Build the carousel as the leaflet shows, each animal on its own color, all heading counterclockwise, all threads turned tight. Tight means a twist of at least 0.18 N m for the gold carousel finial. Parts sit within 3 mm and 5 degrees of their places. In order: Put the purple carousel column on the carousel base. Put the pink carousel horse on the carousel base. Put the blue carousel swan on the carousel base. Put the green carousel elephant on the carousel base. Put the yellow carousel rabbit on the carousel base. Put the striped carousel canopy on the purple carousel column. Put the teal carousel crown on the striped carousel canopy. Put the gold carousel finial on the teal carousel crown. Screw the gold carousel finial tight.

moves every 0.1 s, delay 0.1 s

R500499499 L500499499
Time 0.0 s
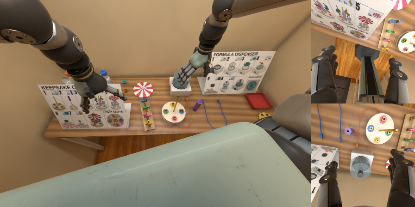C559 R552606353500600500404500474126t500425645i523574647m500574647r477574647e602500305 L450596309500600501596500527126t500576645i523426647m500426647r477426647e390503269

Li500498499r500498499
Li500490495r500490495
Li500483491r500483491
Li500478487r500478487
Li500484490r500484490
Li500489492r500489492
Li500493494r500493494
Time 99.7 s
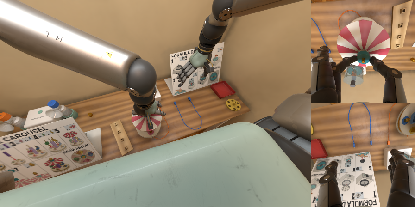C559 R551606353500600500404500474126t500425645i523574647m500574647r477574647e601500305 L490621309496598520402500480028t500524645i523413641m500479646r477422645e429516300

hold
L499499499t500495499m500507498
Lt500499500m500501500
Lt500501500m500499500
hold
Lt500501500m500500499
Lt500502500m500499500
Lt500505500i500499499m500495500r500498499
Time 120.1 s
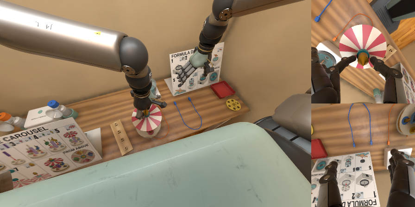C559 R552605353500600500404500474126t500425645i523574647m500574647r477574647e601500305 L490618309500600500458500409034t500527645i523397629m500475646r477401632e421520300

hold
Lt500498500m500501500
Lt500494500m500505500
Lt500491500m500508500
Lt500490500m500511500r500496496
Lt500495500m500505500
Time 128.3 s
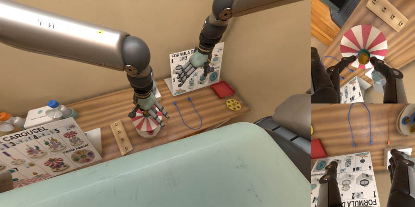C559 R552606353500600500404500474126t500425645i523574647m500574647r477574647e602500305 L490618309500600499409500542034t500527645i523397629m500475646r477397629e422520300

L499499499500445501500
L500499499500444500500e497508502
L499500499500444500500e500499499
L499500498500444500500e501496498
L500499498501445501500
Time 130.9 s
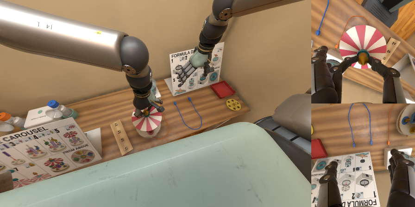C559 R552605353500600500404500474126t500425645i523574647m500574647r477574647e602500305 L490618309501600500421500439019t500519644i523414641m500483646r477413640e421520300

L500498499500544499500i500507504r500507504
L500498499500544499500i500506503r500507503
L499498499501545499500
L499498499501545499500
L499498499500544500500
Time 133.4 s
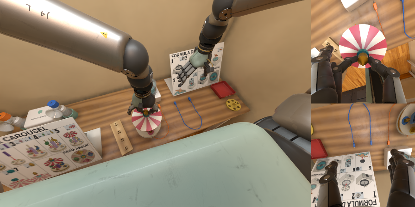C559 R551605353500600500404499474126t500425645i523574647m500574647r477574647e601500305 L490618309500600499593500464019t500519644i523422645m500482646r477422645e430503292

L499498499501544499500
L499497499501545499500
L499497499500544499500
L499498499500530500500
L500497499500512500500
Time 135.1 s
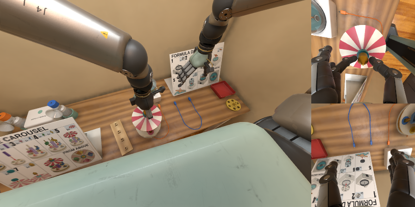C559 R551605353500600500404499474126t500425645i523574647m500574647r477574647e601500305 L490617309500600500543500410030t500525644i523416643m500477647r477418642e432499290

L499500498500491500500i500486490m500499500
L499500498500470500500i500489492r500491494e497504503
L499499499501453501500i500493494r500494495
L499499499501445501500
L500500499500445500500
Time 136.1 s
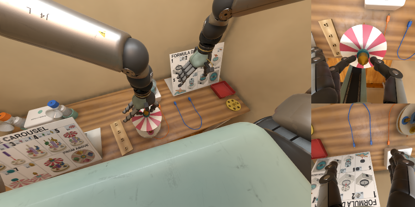C559 R552605353500600500404499474126t500425645i523574647m500574647r477574647e601500305 L490618309500600500587501549034t500527645i523402633m500475647r477399631e426508295

L499500499501444501500i500496496r500498498e496510505
L499500499501445501500
L499499498500444501500
L500499498500445500500e496510505
L500500499500444500500i500496496
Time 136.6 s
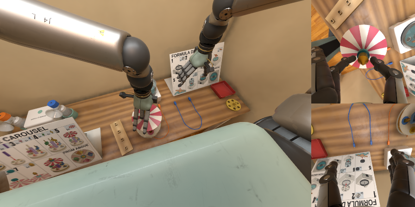C559 R552605353500600500404500474126t500425645i523574647m500574647r477574647e601500305 L490617309499600499511501599034t500527645i523402633m500475647r477399631e424513297

L499500499500445500500
L499499499500444501500
L499499499500445501500e498508503
L500500499500445501500i500496496
L500499499500445501500e499502501
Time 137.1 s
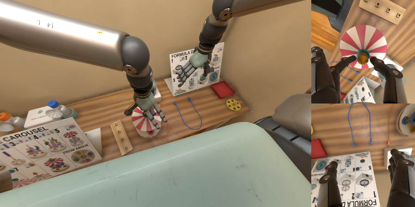C559 R552606353500600500404500474126t500425645i523574647m500574647r477574647e602500305 L490618309500600499414500552034t500527645i523402633m500475647r477399631e422520300

L499499499501444500500i500494494e500496498
L499500498501445500500
L499500498500445500500e498504501
L499499499500443500500i500496496e501497499
L499499499500444501500
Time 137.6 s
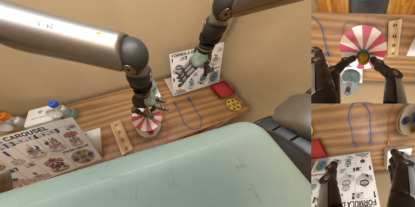C559 R552606353500600500404500474126t500425645i523574647m500574647r477574647e602500305 L490618309501600500408500461034t500527645i523401632m500475647r477399631e421520300

L500499499500444501500i500496496e499507503
L500500499500453500500i500496496
L499500499500474500500i500496496
hold
hold
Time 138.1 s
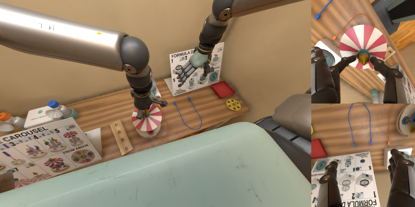C559 R552606353500600500404500474126t500425645i523574647m500574647r477574647e602500305 L490618309500600500459500409034t500527645i523402633m500475647r477399631e421522301

L500499498
Li500496496
hold
L500499498
hold
L499499498i500496496
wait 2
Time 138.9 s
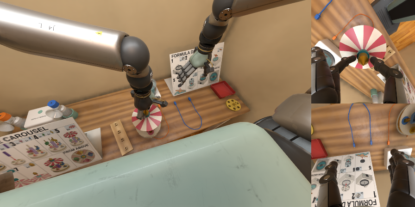C559 R552606353500600500404500474126t500425645i523574647m500574647r477574647e601500305 L490618309500600500459500409034t500527645i523402633m500475647r477399631e421522301

Lt500497500i500495496m500503500r500498498
L499499499t500494500m500506500
L499499500t500490500m500509500
Lt500494500m500506500
Lt500490497i500500499m500514495r500499499
L499500499t500481491i500503503m500528486r500502502
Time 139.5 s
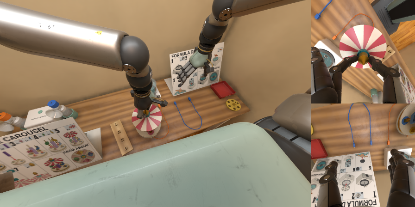C559 R552606353500600500404500474126t500425645i523574647m500574647r477574647e602500305 L490618309500600500459500409023t500521646i523399630m500481647r477400631e421522301

Lt500471485i500506505m500541475r500505504
L499500499i500507505r500507505
L499500499t500471485i500507505m500540475r500507505
L499500499i500507505r500507505
L499501499500507499500i500507504r500507504
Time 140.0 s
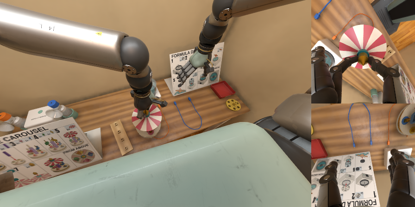C559 R552606353500600500404500474126t500425645i523574647m500574647r477574647e601500305 L490618309500600500459500409019t500519644i523408637m500483646r477407637e421522301

L500502499500524499500t500472486i500507504r500507504
L500502499501538500500
L500501499501544500500i500506503r500507503
L499501499500545499500
L499501499500545499500i500506503r500506503
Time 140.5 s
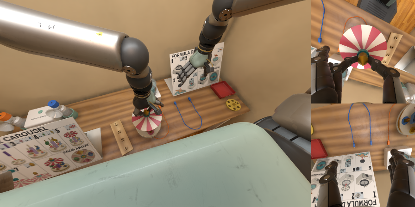C559 R552606353500600500404500474126t500425645i523574647m500574647r477574647e602500305 L490618309500600500417500444018t500519644i523417642m500483646r477417642e421521300

L499501499500546499500
L499500499500545500500
L499500499500545500500
L499501499500546499500
L499501498500545499500
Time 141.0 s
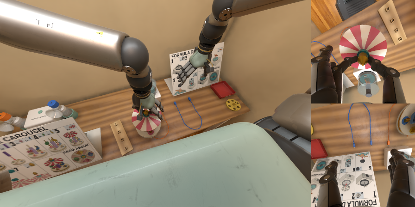C559 R551606353500600500404499474126t500425645i523574647m500574647r477574647e601500305 L490618309500600499403500526018t500519644i523421645m500483646r477421645e422518299

L499501498500543499500
L499501499500544500500
L499500499500544500500
L498500498500545499500
L498501498500541499500
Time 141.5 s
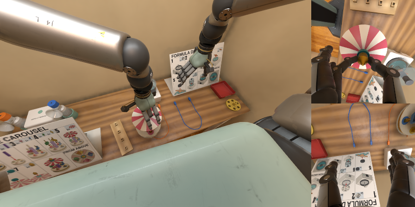C559 R551606353500600500404500474126t500425645i523574647m500574647r477574647e601500305 L490618309500600499453501588018t500518644i523421645m500482646r477421645e424515298

L498501499500532500500
L498501499500524500500
L498501499500521500500
L499501499500521500500
L499500499500521500500
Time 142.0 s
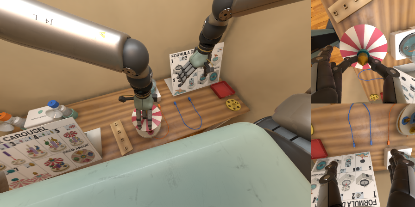C559 R551606353500600500404500474126t500425645i523574647m500574647r477574647e601500305 L490619309500600499506501600018t500518644i523421645m500482646r477421645e425512297

L498501499500520499500
L498501499500520500500
L499501498500521500500
L499501498500521500500
L499501499500521500500
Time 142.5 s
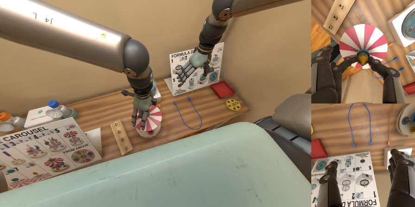C559 R551606353500600500404500474126t500425645i523574647m500574647r477574647e601500305 L490619309500600500543500590018t500518644i523421645m500483646r477421645e426511296

L499500498500521500500
L499500498500520500500
L499501499499521500500
L499501499499519500500
L499501499500513500500
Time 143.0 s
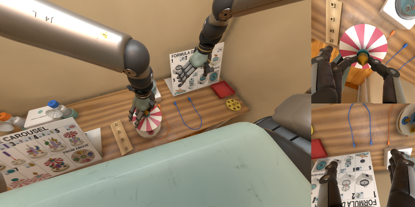C559 R551606353500600500404500474126t500425645i523574647m500574647r477574647e601500305 L490619309499600499576501565018t500518644i523421645m500483646r477421645e427509296

L499500499500509499500
L499500499500508499500
L499500499500497500500
hold
hold
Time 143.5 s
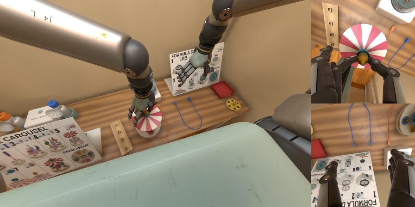C559 R551606353500600500404500474126t500425645i523574647m500574647r477574647e601500305 L490619309500600499579501562018t500518644i523421645m500483646r477421645e427508295

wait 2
Lt500484494i500501500m500525489
Lt500498500i500501500m500503500
Lt500501500i500499500m500500501
Li500499500m500499500
Lt500501499
Lm500500499
Lt500504499m500497499
Lt500510501i500489494m500491500r500488494
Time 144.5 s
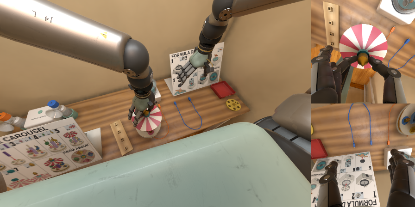C559 R551606353500600500404500474126t500425645i523574647m500574647r477574647e601500305 L490619309500600499579501562024t500521644i523421645m500480646r477421645e427509295

Lt500514501i500484490m500488500r500484491
Lt500509501i500483489m500491500r500484490
Li500487491r500489492
Li500490493m500499500r500490492
L500495499i500494495
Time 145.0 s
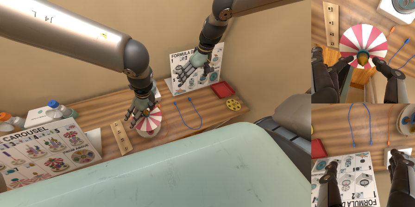C559 R552606353500600500404500474126t500425645i523574647m500574647r477574647e601500305 L490619309500600499579501562046t500532645i523402633m500469646r477404634e427509295

L500486499r500495496
L499476499i500498498
L497469498i500496497r500499499
L492469498
L484475497i500497497
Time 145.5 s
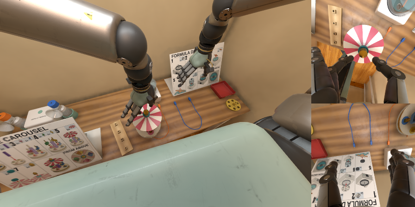C559 R551606353500600500404499474126t500425645i523574647m500574647r477574647e601500305 L490608309500600499579501562046t500532645i523399631m500469646r477398630e425504292

L475482496i500499499
L468484496e474490481
L468486496
L475488496
L484493497
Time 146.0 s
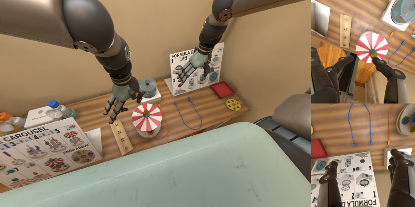C559 R552606353500600500404500474126t500425645i523574647m500574647r477574647e602500305 L476599308500600499578500562046t500532645i523397629m500469646r477398629e412498282

L493496498500500501500
hold
hold
hold
L499500499
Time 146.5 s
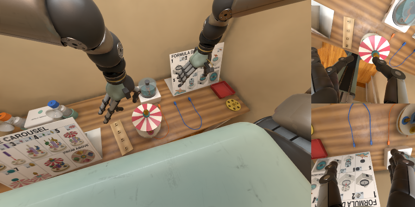C559 R552606353500600500404499474126t500425645i523574647m500574647r477574647e602500305 L473597307499600499579501562046t500532645i523397629m500469646r477398629e409497279

hold
hold
hold
hold
hold
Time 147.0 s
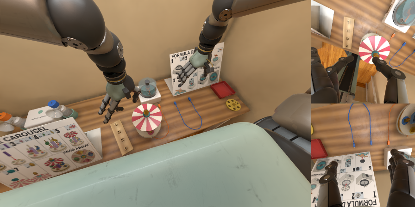C559 R552606353500600500404500474126t500425645i523574647m500574647r477574647e602500305 L473598307499600499579501562046t500532645i523397629m500469646r477398629e409497279

hold
hold
hold
hold
hold
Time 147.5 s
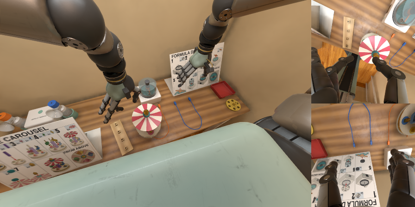C559 R552606353500600500404500474126t500425645i523574647m500574647r477574647e602500305 L473598307499600499579501562046t500532645i523397629m500469646r477398629e409497279

done
